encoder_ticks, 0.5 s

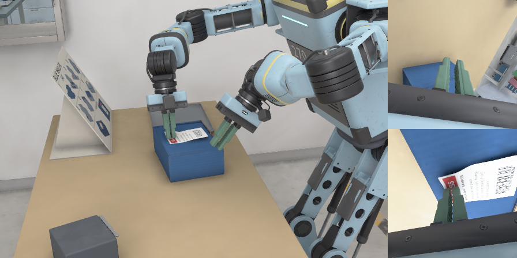R joints 104 17 -94 81 90 -69 -27, 530 -4 895, 0 26 -97, -100 0 0, 4. L joints 110 50 -110 138 34 -80 8, 446 194 931, 63 0 -77, 77 0 63, 10. Torso joints 449. Base. Camera 809 1463 1487, -22 -91 -36, -97 25 -5
3228,2241,977,2968,3076,1263,1743,4,3302,2621,800,3615,2433,1141,2140,10,449,0,0,2048

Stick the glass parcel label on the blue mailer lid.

3248,2266,965,3051,3074,1264,1803,7,3305,2622,802,3617,2435,1140,2139,10,448,0,0,2048
